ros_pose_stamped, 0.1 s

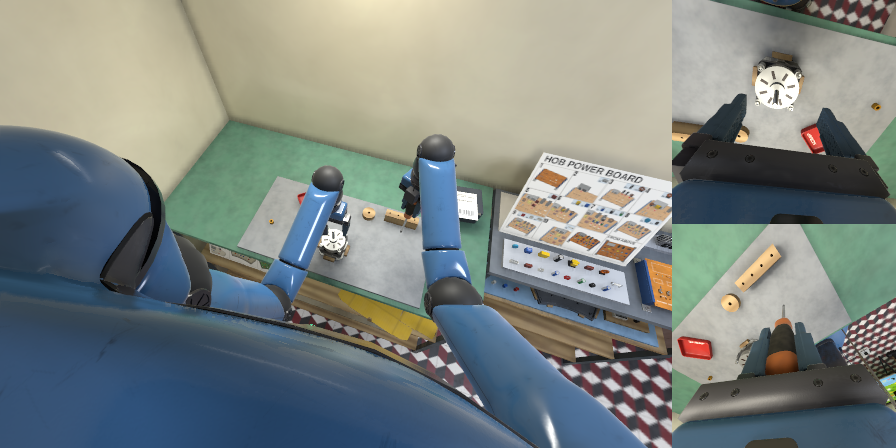R 576 16 240, -1 0 -100, -37 -93 1, 30. L 462 226 159, 0 0 -100, -11 99 0, 94. Base. Head 25 60. Camera 91 27 912, 45 21 -87, 43 -90 0
right_pose: {position: {x: 0.5761, y: 0.0163, z: 0.2399}, orientation: {x: 0.982, y: -0.190, z: -0.006, w: 0.003}}
right_gripper: {position: 0.0300}
left_pose: {position: {x: 0.4624, y: 0.2256, z: 0.1586}, orientation: {x: 0.054, y: -0.999, z: -0.002, w: 0.002}}
left_gripper: {position: 0.0940}
base: {forward: 0.0000, left: 0.0000, turn_left: 0.000}
head: {pan: 0.440, tilt: 1.053}

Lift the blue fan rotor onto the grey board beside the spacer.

right_pose: {position: {x: 0.5949, y: -0.0114, z: 0.2415}, orientation: {x: 0.985, y: -0.173, z: 0.000, w: 0.004}}
right_gripper: {position: 0.0245}
left_pose: {position: {x: 0.4650, y: 0.2135, z: 0.1582}, orientation: {x: 0.054, y: -0.999, z: 0.001, w: -0.003}}
head: {pan: 0.438, tilt: 1.053}
